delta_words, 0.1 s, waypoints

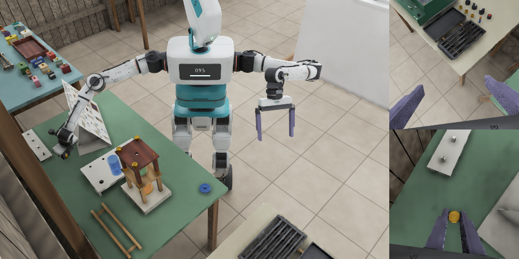R -765 1338 1123, -36 90 24, 54 -1 84, 23. L 320 982 913, 7 87 -50, -99 0 -14, 128. Base. Camera 2112, -2 72 70, 100 3 0

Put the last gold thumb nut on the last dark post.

R right 33 up 73 near 14 tipaway 5 ccw 15 tipright 8 close 23 L right 0 B500500500
